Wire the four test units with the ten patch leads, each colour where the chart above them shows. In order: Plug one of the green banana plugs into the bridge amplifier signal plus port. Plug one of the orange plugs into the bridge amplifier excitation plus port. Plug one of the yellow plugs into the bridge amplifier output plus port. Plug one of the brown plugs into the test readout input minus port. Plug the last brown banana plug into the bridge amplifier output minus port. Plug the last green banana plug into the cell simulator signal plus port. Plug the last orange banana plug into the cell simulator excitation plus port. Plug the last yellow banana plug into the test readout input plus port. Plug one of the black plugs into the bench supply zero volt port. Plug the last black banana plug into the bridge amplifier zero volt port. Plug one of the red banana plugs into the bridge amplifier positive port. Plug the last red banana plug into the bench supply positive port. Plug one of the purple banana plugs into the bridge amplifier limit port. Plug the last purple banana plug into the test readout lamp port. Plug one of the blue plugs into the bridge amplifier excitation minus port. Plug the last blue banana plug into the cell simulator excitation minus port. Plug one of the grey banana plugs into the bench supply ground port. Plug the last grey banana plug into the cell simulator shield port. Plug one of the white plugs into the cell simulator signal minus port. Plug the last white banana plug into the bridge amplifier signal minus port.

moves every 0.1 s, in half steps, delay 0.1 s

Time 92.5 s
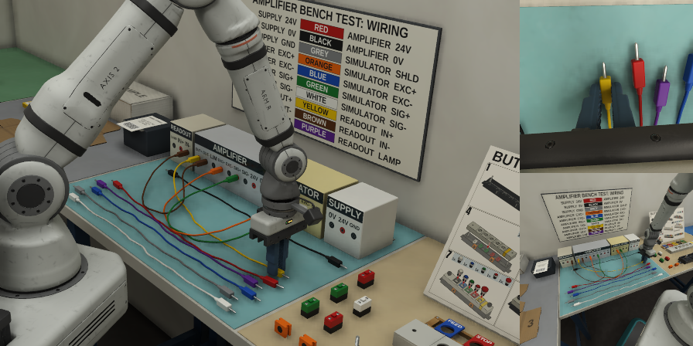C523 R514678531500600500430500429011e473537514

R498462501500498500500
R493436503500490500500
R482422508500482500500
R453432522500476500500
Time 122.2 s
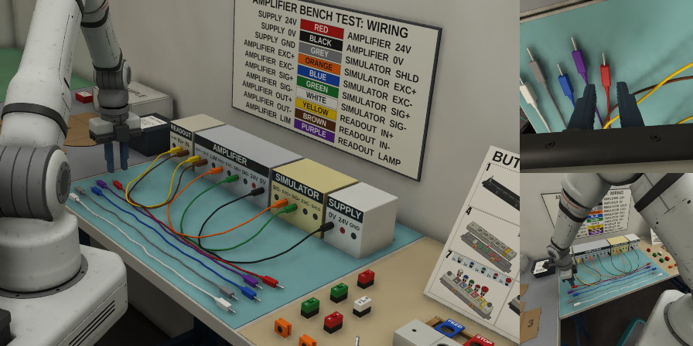C523 R421669625500600500584500555023e417543560

R501534502
R502538499
R502534499
R500524500
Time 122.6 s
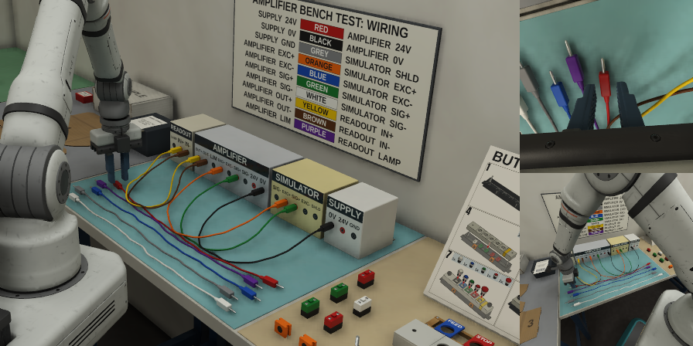C523 R422676625500600500584500555023e418547563

R500512500
R500504500
hold
R499500498501500502477
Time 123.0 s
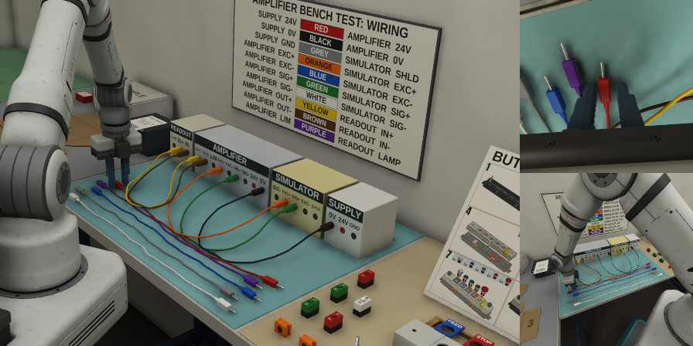C523 R422678625500600500584500555023e418548564

hold
R500498500
hold
hold
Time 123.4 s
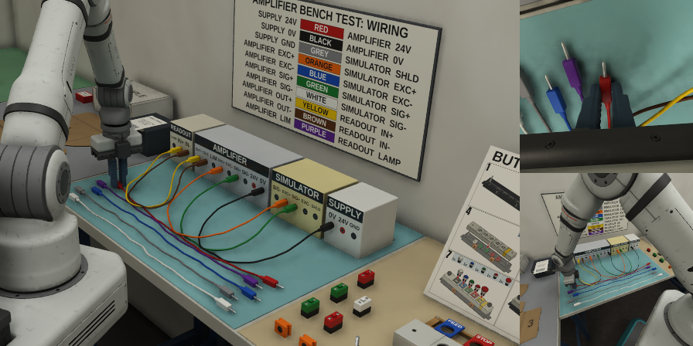C523 R421678625500600500584500555011e418548564

hold
R500482500
R500462500
R500440496500512500500
R503426488500526500500
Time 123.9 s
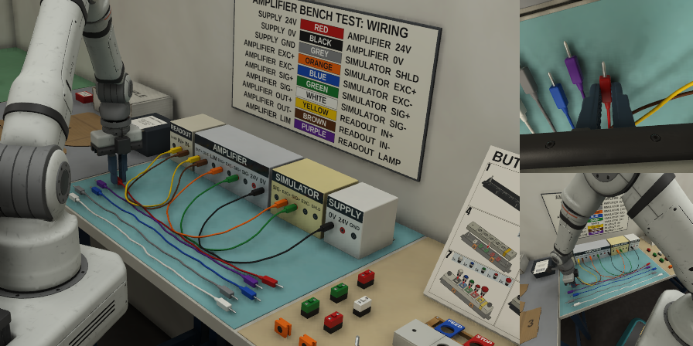C523 R421674625500600500584500555011e418546562

R515432467500532500500
R526452442498536501500
R536476429498538501500
R545494426499538498500
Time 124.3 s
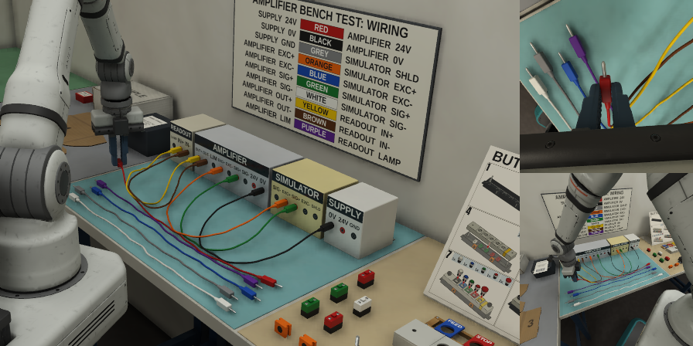C523 R424660618499600501594500534011e419536551

R559500436499538498500
R570500446500538500500
R578500460498538501500
R583500471500538500500
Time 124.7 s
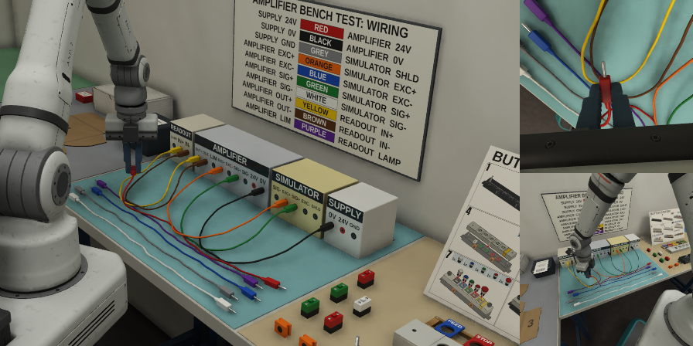C523 R439660602499600501600501502011e427530542

R587502480499538498500
R588500486499538498500
R588498490499538498500
R589498492500538500500
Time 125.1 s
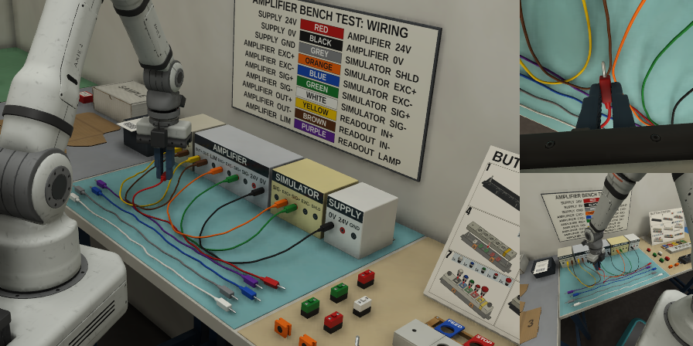C523 R458660598500600500596501473011e436531541

R590498494500538500500
R590500494499538498500
R589504497499538498500
R585510503500538500500
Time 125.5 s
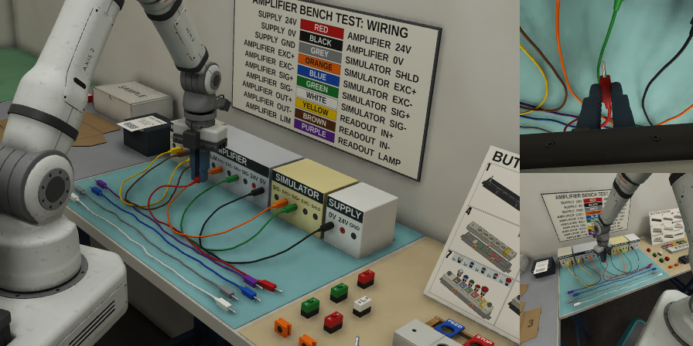C523 R477660596500600500585500447011e445534541

R578524512500538500500
R566534518499534498500
R544532519501522497500
R523522516502510499500
